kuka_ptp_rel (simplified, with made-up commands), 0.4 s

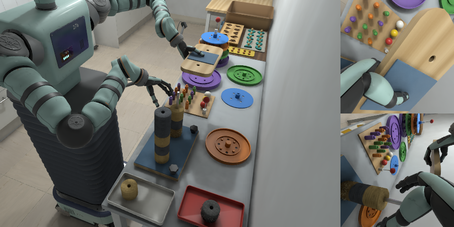R joints 64 33 -68 121 48 -88 37, 437 26 217, 62 -18 -76, 27 96 -1, 73, tips 13 -4 105, 18 81 106, 3 82 105. L joints 58 81 -61 128 51 -64 -90, 525 259 295, 99 -16 0, 0 0 100, 15, tips 12 -26 104, 18 -53 106, 4 -53 105. Torso joints 315. Base. Camera 672 -655 787, -21 71 -67, 95 32 4

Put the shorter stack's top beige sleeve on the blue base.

R: PTP_REL {A1 0.15, A2 -5.16, A3 -1.54, A4 -7.40, A5 -3.38, A6 3.30, A7 -1.67}
R: GRIP(72.9)
L: PTP_REL {A1 0.04, A2 -0.05, A3 0.00, A4 0.08, A5 0.02, A6 -0.16, A7 0.09}
L: GRIP(0.1)
